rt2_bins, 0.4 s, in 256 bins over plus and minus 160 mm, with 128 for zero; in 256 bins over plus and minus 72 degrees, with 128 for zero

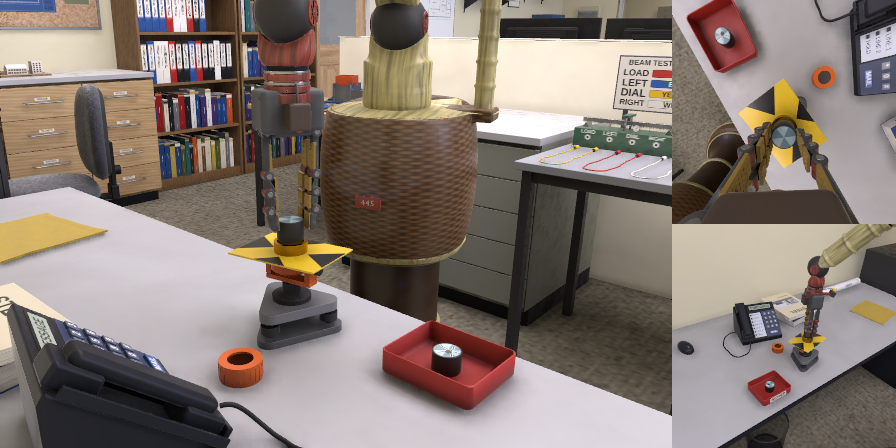R 660 62 185, -1 0 -100, 77 -64 0, 38. Camera 1400 479 441, -86 -40 -30, -42 91 0

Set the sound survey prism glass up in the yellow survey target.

0 128 128 122 128 128 128 199
